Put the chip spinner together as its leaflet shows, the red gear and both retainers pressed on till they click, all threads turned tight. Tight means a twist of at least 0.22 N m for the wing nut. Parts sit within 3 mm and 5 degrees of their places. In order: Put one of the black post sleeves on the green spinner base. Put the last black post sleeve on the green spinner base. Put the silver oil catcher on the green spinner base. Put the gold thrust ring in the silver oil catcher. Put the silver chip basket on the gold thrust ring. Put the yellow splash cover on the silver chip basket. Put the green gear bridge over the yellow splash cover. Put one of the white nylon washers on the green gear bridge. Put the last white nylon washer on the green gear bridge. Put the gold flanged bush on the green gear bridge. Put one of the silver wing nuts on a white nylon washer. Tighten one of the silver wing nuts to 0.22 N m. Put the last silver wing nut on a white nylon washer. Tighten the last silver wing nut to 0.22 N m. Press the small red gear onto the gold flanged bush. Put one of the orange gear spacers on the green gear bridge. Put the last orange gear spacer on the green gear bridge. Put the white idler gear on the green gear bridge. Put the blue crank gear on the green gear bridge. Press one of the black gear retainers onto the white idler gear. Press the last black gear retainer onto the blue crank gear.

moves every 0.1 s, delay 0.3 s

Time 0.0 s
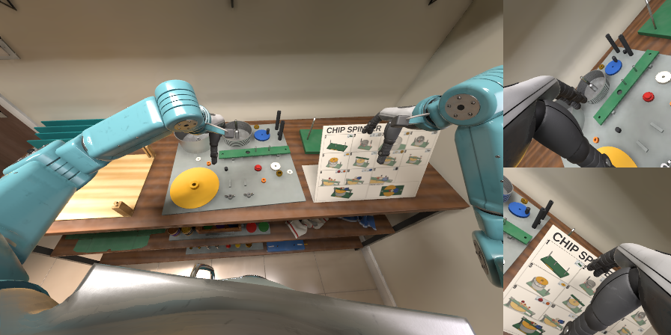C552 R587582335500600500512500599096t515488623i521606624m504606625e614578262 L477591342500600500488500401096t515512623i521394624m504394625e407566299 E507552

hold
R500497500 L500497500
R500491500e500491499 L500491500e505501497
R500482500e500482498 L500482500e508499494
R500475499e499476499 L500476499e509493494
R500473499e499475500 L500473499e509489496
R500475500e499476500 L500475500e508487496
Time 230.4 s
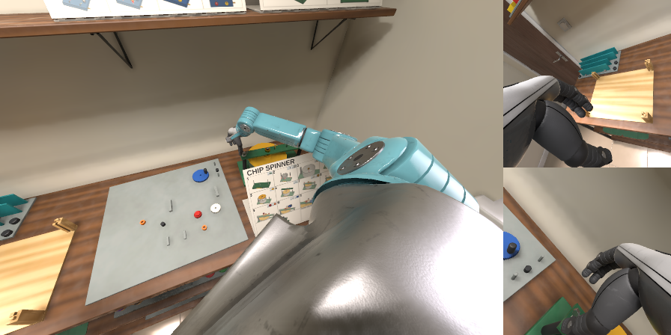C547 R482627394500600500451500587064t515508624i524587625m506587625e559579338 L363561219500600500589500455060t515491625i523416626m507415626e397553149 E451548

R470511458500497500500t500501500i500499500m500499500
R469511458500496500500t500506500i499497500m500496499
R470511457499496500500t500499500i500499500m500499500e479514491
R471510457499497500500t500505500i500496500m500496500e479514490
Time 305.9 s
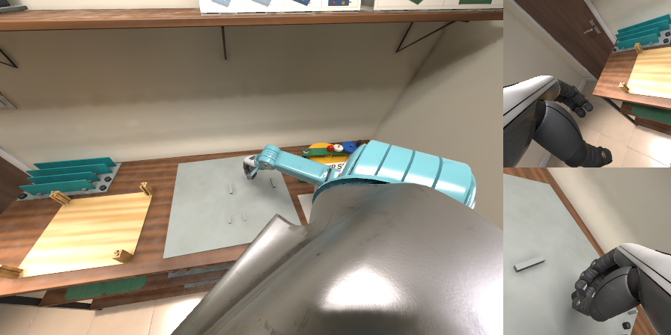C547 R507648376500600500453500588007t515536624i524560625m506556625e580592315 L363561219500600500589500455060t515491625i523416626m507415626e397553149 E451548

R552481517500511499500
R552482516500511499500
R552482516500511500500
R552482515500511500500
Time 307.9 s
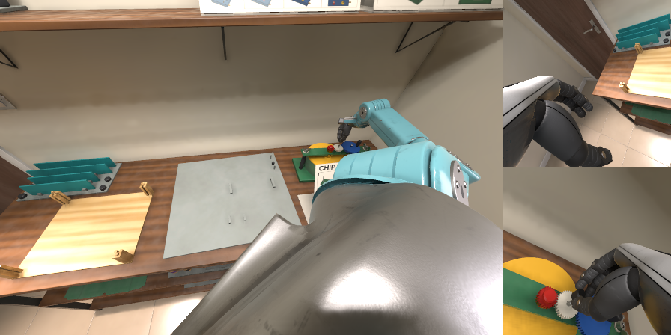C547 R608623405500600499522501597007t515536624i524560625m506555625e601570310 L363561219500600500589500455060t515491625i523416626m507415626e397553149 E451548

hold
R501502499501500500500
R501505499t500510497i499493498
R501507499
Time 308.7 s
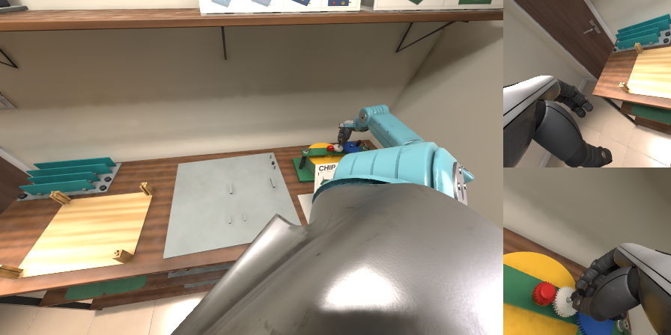C547 R609626406500600500522500597007t515536624i524560626m506555625e601571310 L363561219500600500589500455060t515491625i523416626m507415626e397553149 E451548

R500504500
R500503500
hold
hold
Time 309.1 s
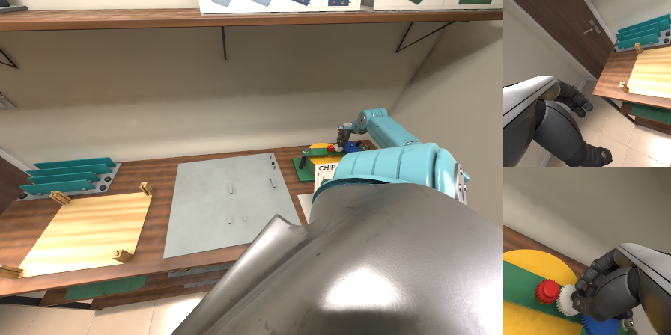C547 R609629406499600500522500597007t515536624i524560626m506555625e600572310 L363561219500600500589500455060t515491625i523416626m507415626e397553149 E451548

hold
R500502500t501517494i498489496m500494497
R500505500t503527488i497484493m500489494
R500507500t503527488
R499508500t504528488i496483493m499487494
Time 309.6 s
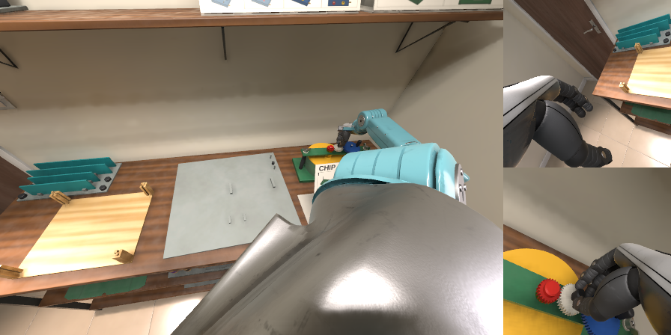C547 R609629406500600500522500598006t515536624i524560626m506555625e600572310 L363561219500600500589500455060t515491625i523416626m507415626e397553149 E451548

R499509500
R499512499
R500513499t505528487m499488494
R500513499
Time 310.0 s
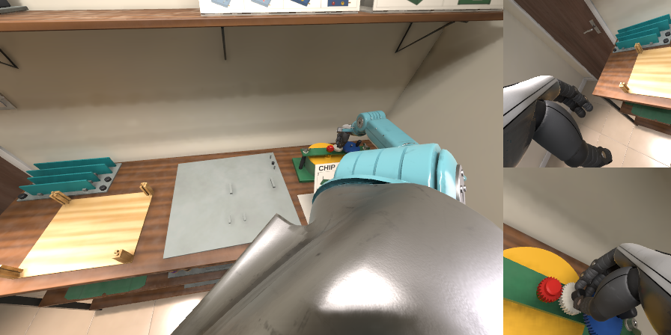C547 R609631407500600501522499598005t514537624i523559625m506555625e599573311 L363561219500600500589500455060t515491625i523416626m507415626e397553149 E451548

Rt505529487i498486495m499487493
hold
hold
R500506499
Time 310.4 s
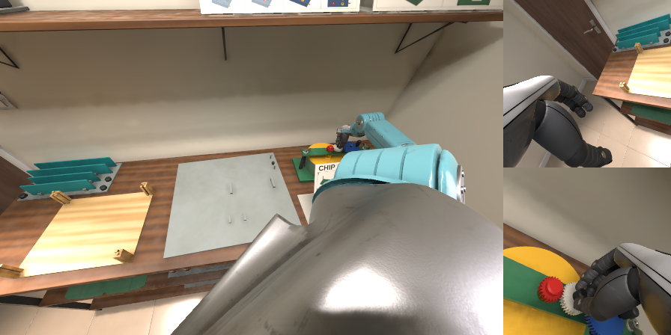C547 R609632407500600502522498598005t514536624i523558625m506554625e599574312 L363561219500600500589500455060t515491625i523416626m507415626e397553149 E451548

R500501500
R500498501
R499494501
R499493501
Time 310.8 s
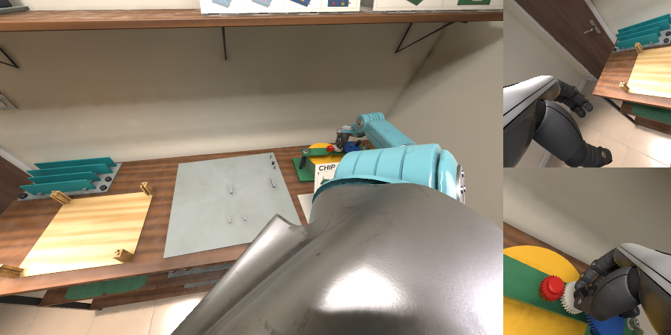C547 R609632406500600501522499598002t514538623i524558625m505551623e599573311 L363561219500600500589500455060t515491625i523416626m507415626e397553149 E451548

R499492501i496484493
hold
Rt505527488i496480492m500495498
hold
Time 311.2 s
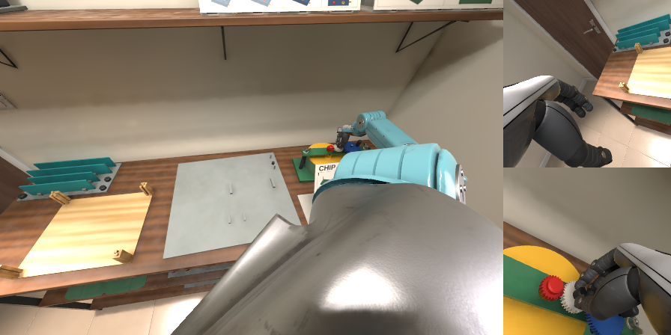C547 R609631405499600500522500597000t514539623i525560626m505545620e600573310 L363561219500600500589500455060t515491625i523416626m507415626e397553149 E451548

hold
Rt504528487i495479492m499494497
R499496503
R499498503
R498500502t501516494i496490496m499497498
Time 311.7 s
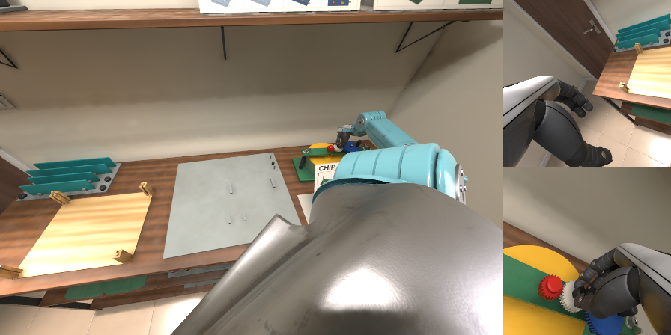C547 R609631405500600500522501597000t514539624i526560626m506545621e600573310 L363561219500600500589500455060t515491625i523416626m507415626e397553148 E451548

Rt500501500i499501500m500501500
Rt500500499i499502500m500502500
Rt500499500i500503500m500503501
Rt500499499i500502500m500504501
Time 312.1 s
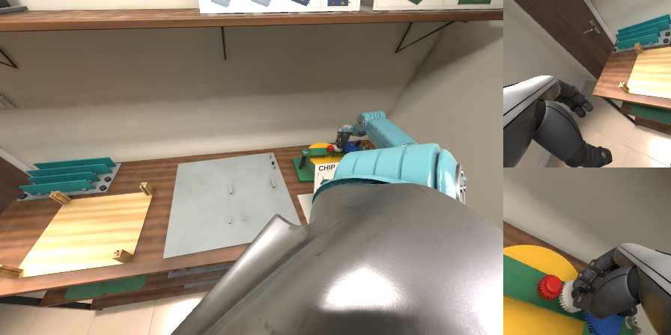C547 R609631406500600500522500597000t515538624i527559626m506544621e599573310 L363561219500600500589500455060t515491625i523416626m507415626e397553149 E451548

Rt500499500i500503500m500505502
Rt500498500i500503500m501507502
Rt500498500i500501500m501508502
Ri500499500
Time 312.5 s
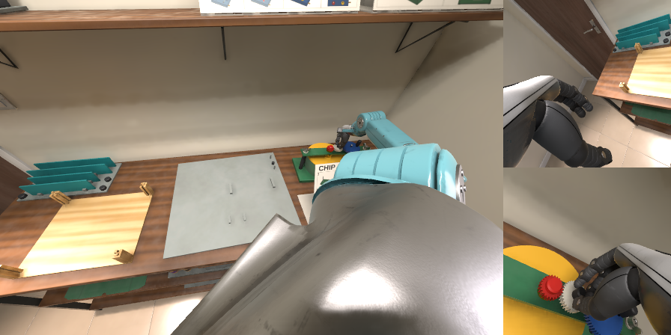C547 R609631406500600500522500597003t515535624i527563626m505545620e599573310 L363561219500600500589500455060t515491625i523416626m507415626e397553149 E451548

Rt500500499m501508503
Rt500501500m501508504
Rt500501500
Rm501508505
Rm502508505
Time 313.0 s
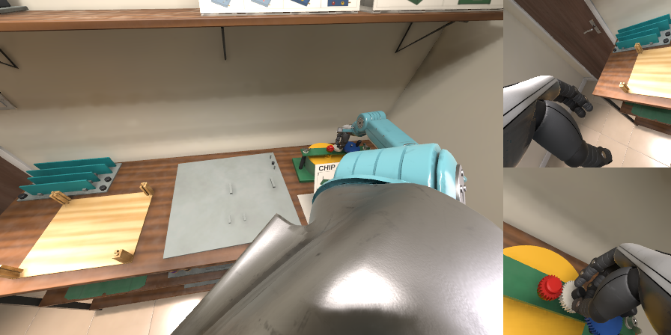C547 R609631406500600500522500597006t515534624i527563626m506548619e599573310 L363561219500600500589500455060t515491625i523416626m507415626e397553149 E451548

Rm502509505
R498499502t500498500i499502500m502514506
R497488502500500500500t500493500i499505499m503525506
R495477505500501500500t500498500i497500499m501524507e505489502
R485479515500502500500t500494500i498503499m500521503e499488513
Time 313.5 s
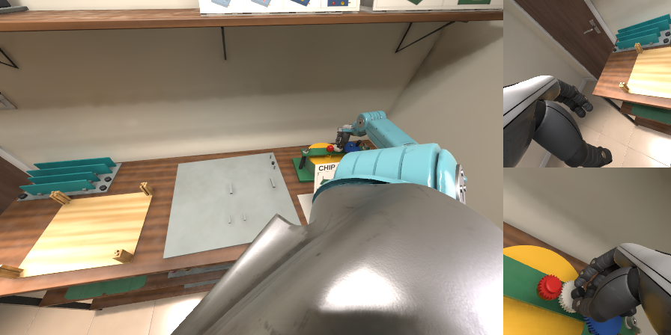C547 R609631405500600500522500597007t515534624i527563626m506549620e599573310 L363561219500600500589500455060t515491625i523416626m507415626e397553149 E451548

R475487526500504500500t500493501i498505500m498505500e490488526
R464499531500506500500m499498499
R457507528500507500500
R452511519500506500500i500501500m500496499
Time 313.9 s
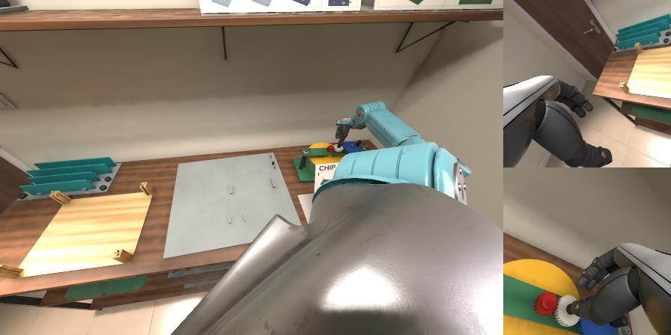C547 R603623411500600500525500597028t515528624i524567625m507576627e599569315 L363561219500600500589500455060t515491625i523416626m507415626e397553149 E451548

R448512510500506500500
R447514502500506500500
R446514497500506500500
R446514494500506500500
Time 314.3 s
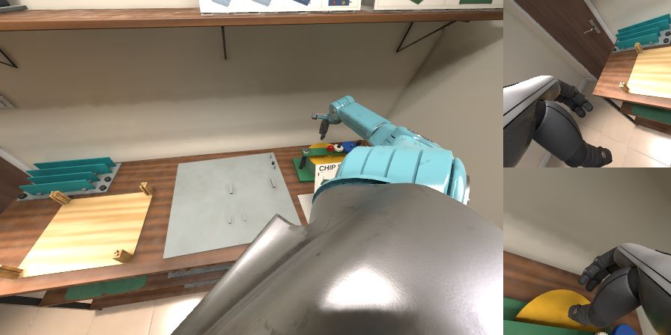C547 R584627420500600500534500594032t515524625i524570626m507571625e591568326 L363561219500600500589500455060t515491625i523416626m507415626e397553149 E451548

R446514493500506500500
R447515492500506501500
R448518492500506501500
R452524494500506500500
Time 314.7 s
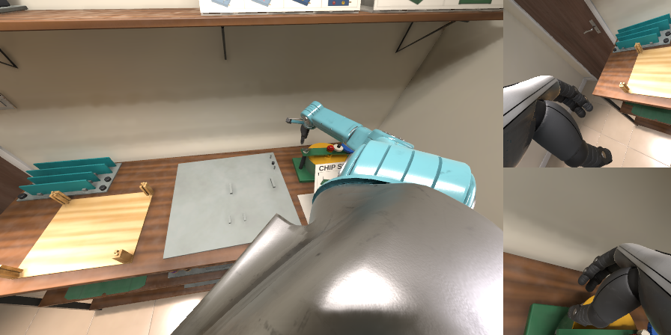C547 R562633418501600500543500590032t515524625i524570626m507570625e582574329 L363561219500600500589500455060t515491625i523416626m507415626e397553149 E451548

R456530496500506500500
R464535497500505500500
R473536498500504500500
R483531500
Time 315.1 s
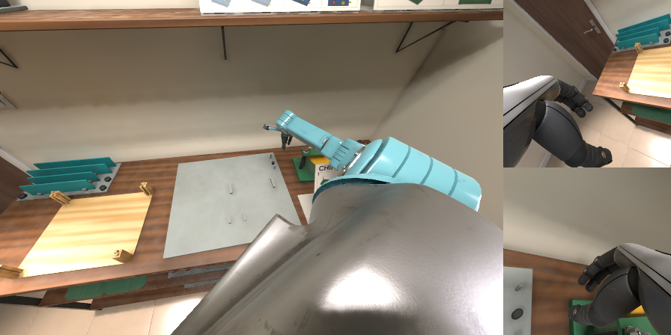C547 R541642415500600500551500586032t515524625i524570626m507570625e567584331 L363561219500600500589500455060t515491625i523416626m507415626e397553149 E451548

R489524500500501500500
R495514500
hold
hold
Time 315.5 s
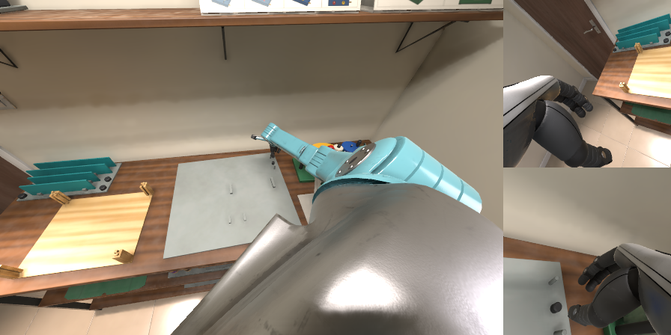C547 R533655415500600500554500584032t515524625i524570626m507570625e554589332 L363561219500600500589500455060t515491625i523416626m507415626e397553149 E451548

hold
hold
R501511500
R502521499500500501500
R501524499
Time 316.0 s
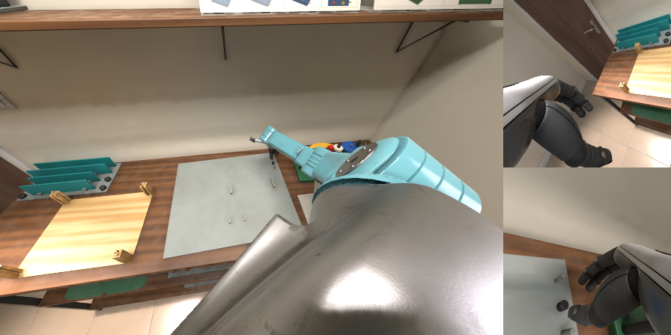C547 R532656415500600500554500584032t515524625i524570626m507570625e553589332 L363561219500600500589500455060t515491625i523416626m507415626e397553149 E451548

R500521499
R500516500
R500512499
R500508500
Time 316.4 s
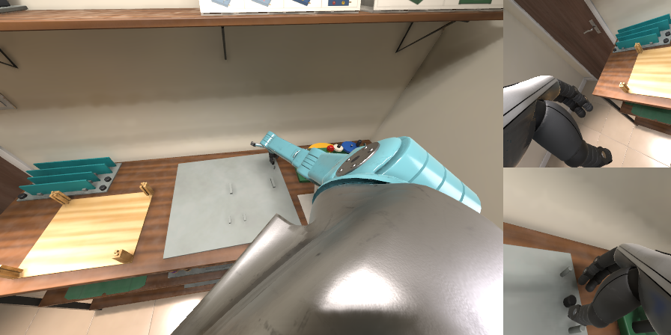C547 R533665415500600500554501584032t515524625i524570626m507570625e549591331 L363561219500600500589500455060t515491625i523416626m507415626e397553149 E451548

R500506500
hold
hold
hold
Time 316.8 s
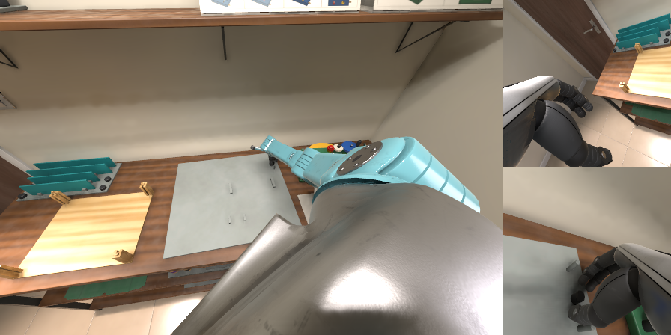C547 R533669415500600500554500584032t515524625i524570626m507570625e545591332 L363561219500600500589500455060t515491625i523416626m507415626e397553149 E451548

Rt501507500i500495500m500495500
hold
Rt500507500i500494500m500495500
Rt500506500i500494500m500495500
Rt500506500i500494500m500495500
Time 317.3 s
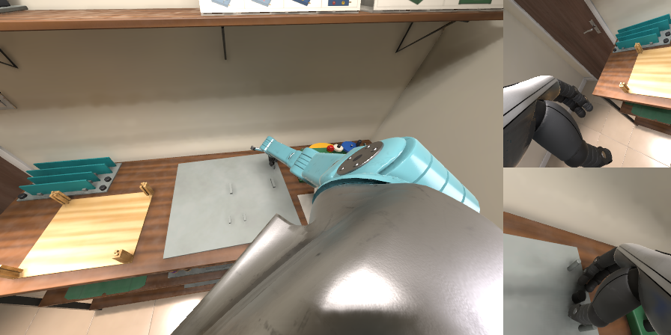C547 R533669415500600500554500584024t515528625i524567626m507567625e545591332 L363561219500600500589500455060t515491625i523416626m507415626e397553149 E451548

Rt500506500i500494500m500495500
Rt500506500i500494500m500495500
Rt500501499i500499499m500495500
Rt500504498i500497499m500499499
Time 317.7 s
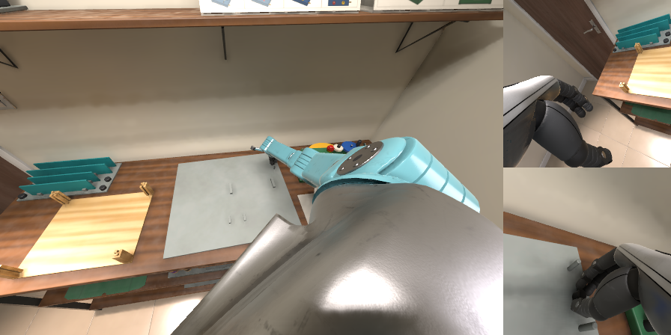C547 R533669415500600500554500584012t515534625i524561626m507561625e545591332 L363561219500600500589500455060t515491625i523416626m507415626e397553149 E451548

Rt501509496i499496498m499498498
Rt501512497i499495499m499498498
Rt501510497
Rm500496499
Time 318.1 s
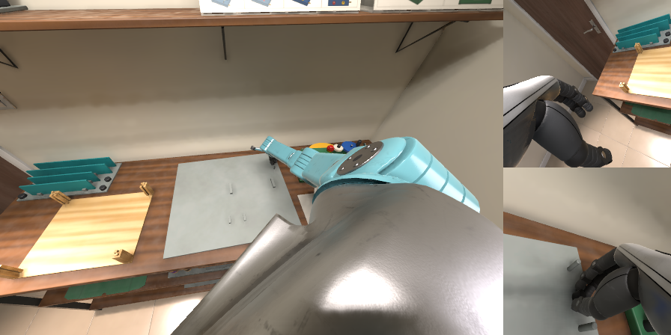C547 R533669415500600500554500584009t515535624i524559625m507560625e545591332 L363561219500600500589500455060t515491625i523416626m507415626e397553149 E451548

Ri499494498
hold
hold
R500488500500499500500
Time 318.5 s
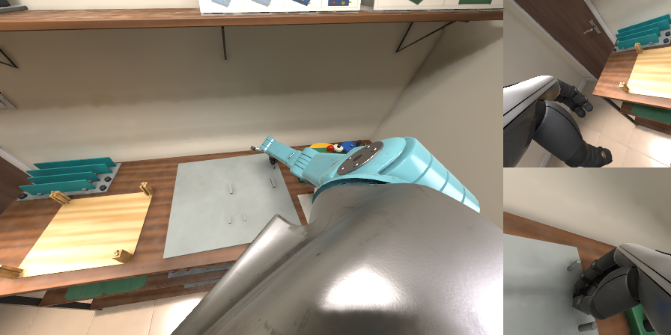C547 R533669415500600500554500584008t515537624i524560626m506560625e545591332 L363561219500600500589500455060t515491625i523416626m507415626e397553149 E451548

R500474501500498500500
R503462501500496500500t501509497m500496498e533494500
R506456501500495500500t501511497i498494498e537489502
R514454503500493500500t501512497i498493498m500495498e538484502
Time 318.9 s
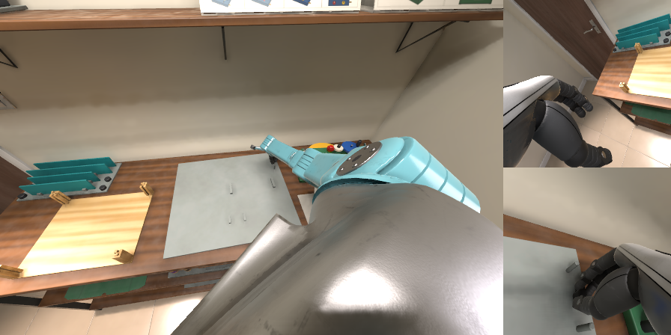C547 R533664415500600500553500585008t515537624i524559626m506559625e550591331 L363561219500600500589500455060t515491625i523416626m507415626e397553149 E451548

R524455506500493500500e537480502
R535462510499493500500e536476502
R544472511499493500500t502512496
R549478509500492500500
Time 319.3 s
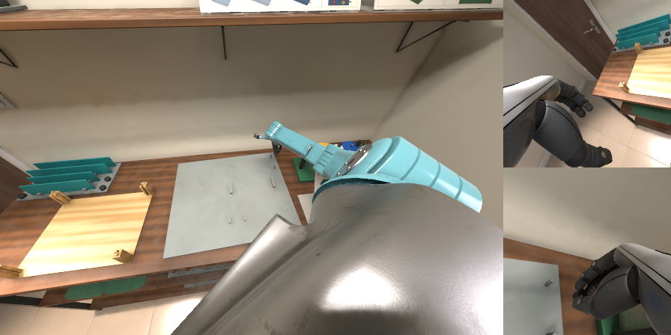C547 R539646416500600501545499589008t515537625i524559626m506559625e566585332 L363561219500600500589500455060t515491625i523416626m507415626e397553149 E451548

R551481504500492500500
R552481500500493500500
R551481497500493500500
R550481494500493500500
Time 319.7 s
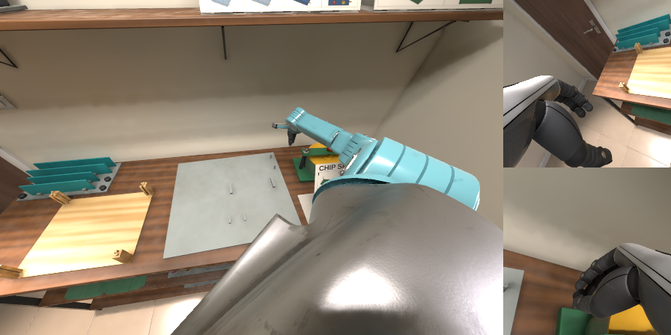C547 R558636419500600500535500594008t515537625i524559626m506559625e580574331 L363560219500600500589500455060t515491625i523416626m507415626e397553149 E451548

R550482491499493500500
R551482489499493500500
R551482488500494499500
R551481488500494499500
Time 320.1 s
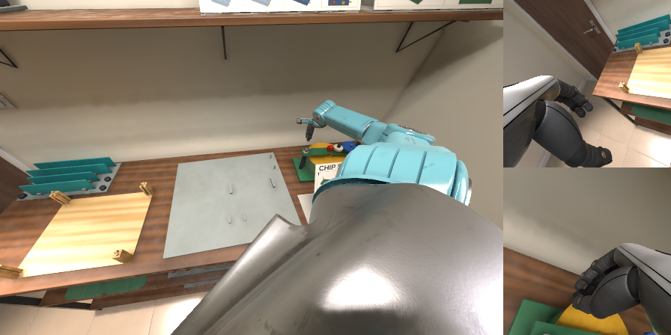C547 R579628417499600500525500597008t515537625i524559626m506559625e593565324 L363560219500600500589500455060t515491625i523416626m507415626e397553149 E451548

R550482488500493499500
R551486487500493500500
R550491487500493500500
R546501489500493499500
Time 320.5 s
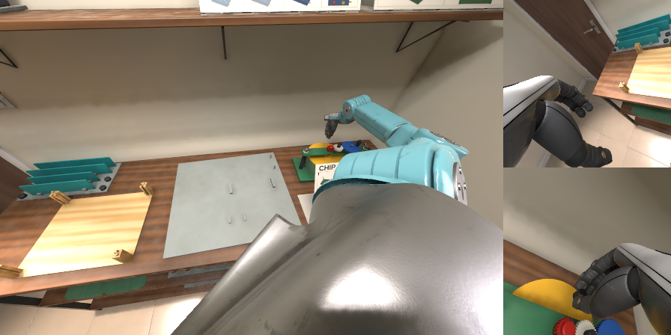C547 R600620412500600500516500599008t515537625i524559626m506559625e600565316 L363560219500600500589500455060t515491625i523416626m507415626e397553149 E451548

R539510492500494499500
R529516495
R519516498
R509510499
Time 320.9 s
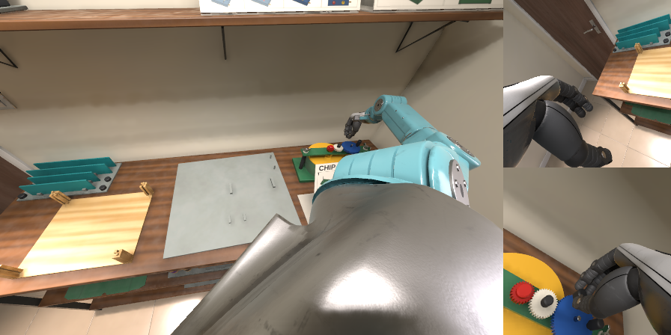C547 R619619408499600500506500600008t515537625i524559626m506559625e601565315 L363560219500600500589500455060t515491625i523416626m507415626e397553149 E451548

hold
R501501500
hold
hold
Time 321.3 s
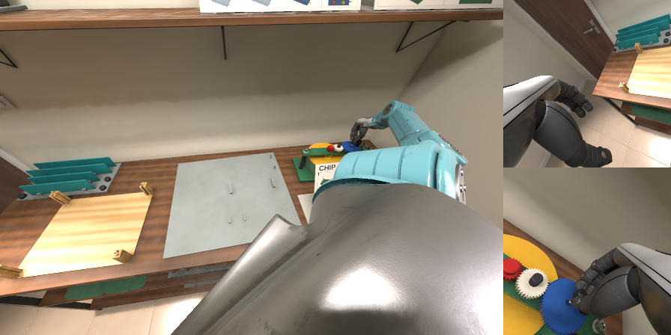C547 R624624407500600500505500600008t515537625i524559626m506559625e599566317 L363560219500600500589500455060t515491625i523416626m507415626e397553149 E451548

hold
R500502500500499500500
R501505499
R501507500t501511496i498492497m500495497
R500508500
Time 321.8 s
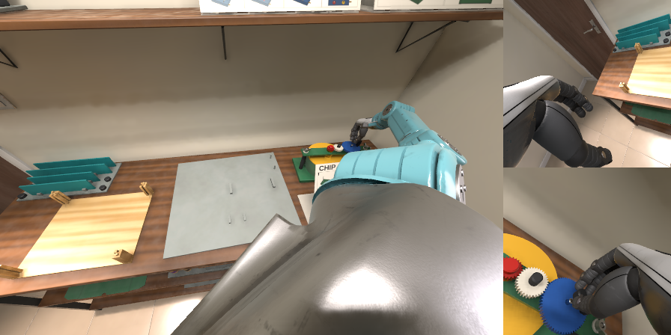C547 R624624407500600500505500600008t515537625i524559626m506559625e599566317 L363560219500600500589500455060t515491625i523416626m507415626e397553149 E451548

R500507500
R500506500
R500505500
R500505500
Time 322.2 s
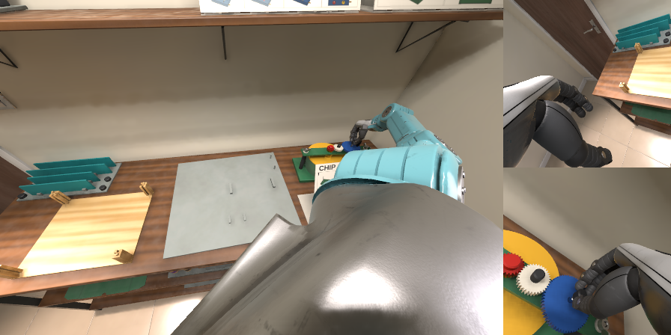C547 R624627407500600500505500600008t515536624i524559626m507559624e598567318 L363560219500600500589500455060t515491625i523416626m507415626e397553149 E451548

hold
hold
hold
R500503500t502515495i499491497m499494498
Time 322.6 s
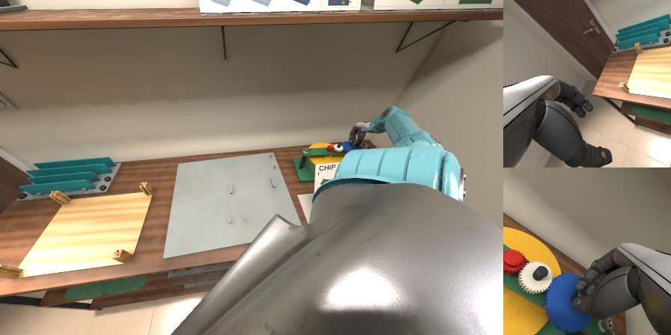C547 R624629407500600500505500600008t515536624i524559625m507559624e597568319 L363560219500600500589500455060t515491625i523416626m507415626e397553149 E451548

R500506500t503524490i498487495m499490496
R500507500t504530486i497484493m499487494
R500507500
R500510500
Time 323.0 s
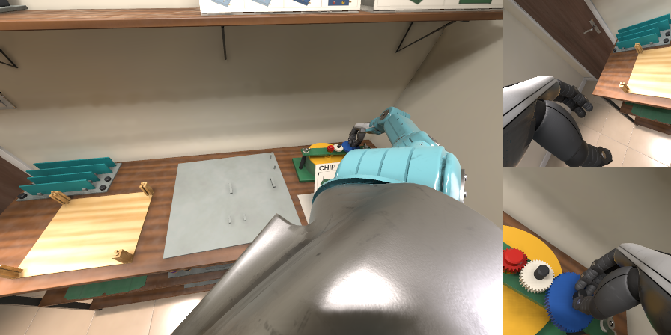C547 R624630407500600500505500600007t515537624i524558625m506559624e596568319 L363560219500600500589500455060t515491625i523416626m507415626e397553149 E451548

R500512500499500500500
R501512500
R501512499
R501512499t504531486i497487495
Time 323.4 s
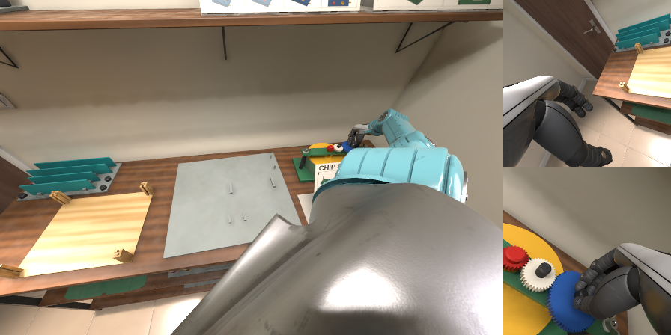C547 R625631408500600501505499600005t515537624i524557625m506558624e595569321 L363561219500600500589500455060t515491625i523416626m507415626e397553149 E451548

hold
hold
hold
R500507499
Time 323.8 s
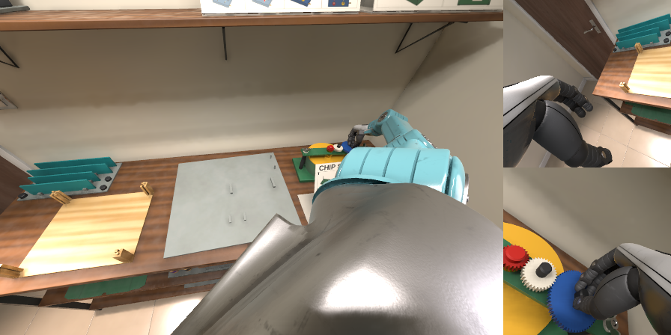C547 R625632408500600501504499600005t514537624i524556624m506557624e595568322 L363561219500600500589500455060t515491625i523416626m507415626e397553150 E451548

R500502499
R500499500
R500496500
R500495500
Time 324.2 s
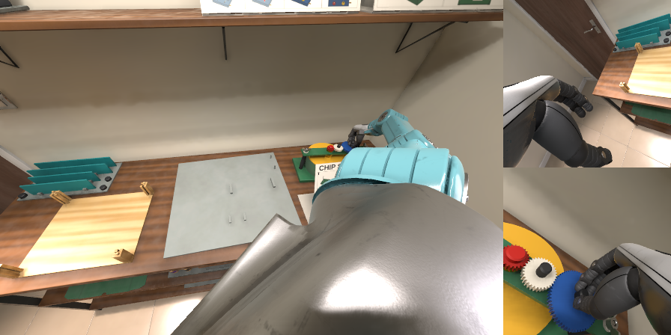C547 R625631407500600500505500600005t514537624i524557625m506558624e595568320 L363561219500600500589500455060t515491625i523416626m507415626e397553149 E451548

R500494501
R500494501t504529486i497485494m499486493
hold
hold
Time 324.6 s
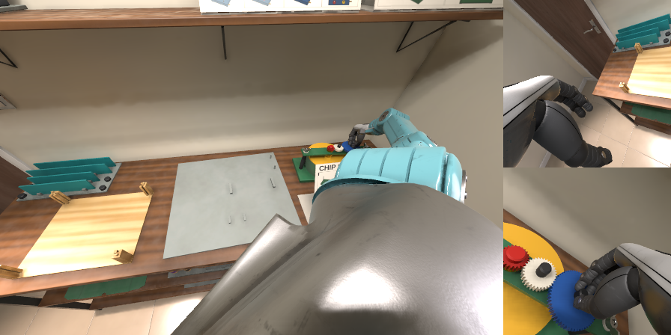C547 R624631406500600499505501600006t514538624i524558625m506559625e596568319 L363560219500600500589500455060t515491625i523416626m507415626e397553148 E451548

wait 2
R500498501
R500500501t503522491i497488495m500490495
R500500500t501508498i499496499m500497499
R500500500t500499500i500501500m500501500
Rt500499500i500502500m500501500
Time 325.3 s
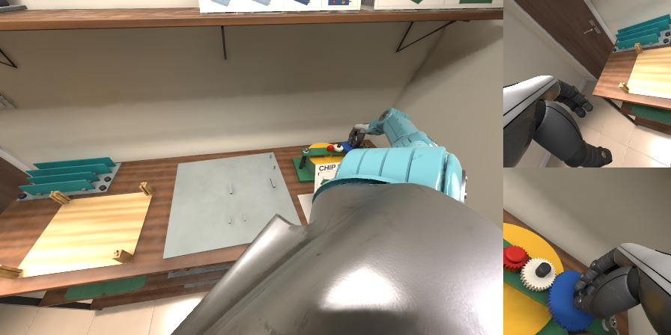C547 R624631407500600499505501600005t514538624i524557625m506558624e596568319 L363560219500600500589500455060t515491625i523416626m507415626e397553149 E451548

Rt500499499i500503500m500502500
Rt500499499i500503500m500503500
Rt500499499i500503500m500503500
hold
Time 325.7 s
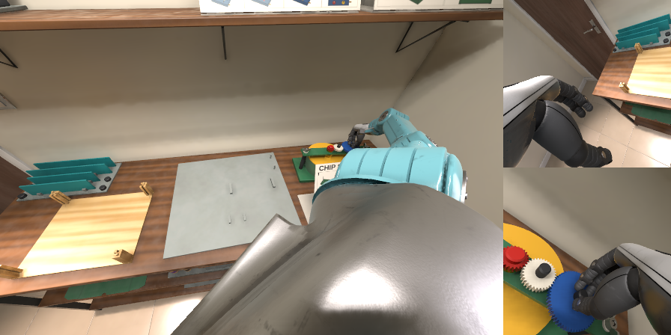C547 R624631407500600500505500600010t514534625i524559625m506559625e596568320 L363560219500600500589500455060t515491625i523416626m507415626e397553149 E451548

Ri500501500m500499500
Rm500498500
Rt501499500m500499500
hold
